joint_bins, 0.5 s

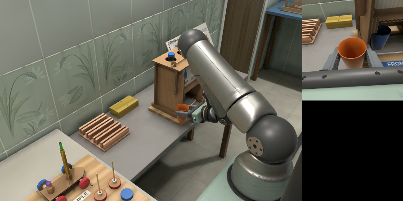R joints 20 69 -30 122 143 92 18, 487 -279 108, 94 0 -34, 0 -100 0, 52. Torso joints 591. Base. Camera -72 580 881, 54 -62 -58, -76 -65 0

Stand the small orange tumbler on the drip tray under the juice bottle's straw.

158 139 116 90 126 115 155 116 128 128 128 128
